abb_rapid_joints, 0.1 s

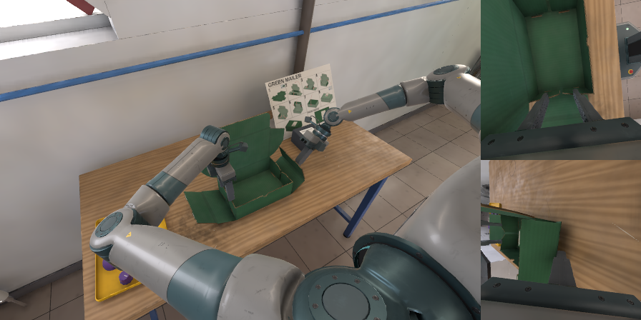R joints 80 49 -112 96 -63 37 -153, 583 -174 49, 1 61 -79, -2 -79 -61, 0. L joints 63 34 -73 101 70 -91 -28, 591 142 86, 1 -8 -100, -100 2 -1, 62. Torso joints 767. Base. Camera 91 336 762, 64 -33 -70, -48 -88 -3
T_ROB_R: MoveAbsJ [80.4,48.5,-111.8,96.3,-62.9,36.9,-152.6], vmax, fine, tool0;
T_ROB_R: g_MoveTo 0.0;
T_ROB_L: MoveAbsJ [63.3,33.8,-72.9,101.5,70.2,-91.2,-28.0], vmax, fine, tool0;
T_ROB_L: g_MoveTo 62.4;
Set_torso [766.9];
Set_base [0.0,0.0,0.0];

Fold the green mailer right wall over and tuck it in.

T_ROB_R: MoveAbsJ [80.3,47.6,-110.6,97.2,-60.8,35.6,-152.8], vmax, fine, tool0;
T_ROB_L: MoveAbsJ [62.4,33.8,-73.6,101.1,69.3,-90.5,-28.3], vmax, fine, tool0;
T_ROB_L: g_MoveTo 65.8;
Set_torso [765.7];
Set_base [0.1,0.2,0.0];
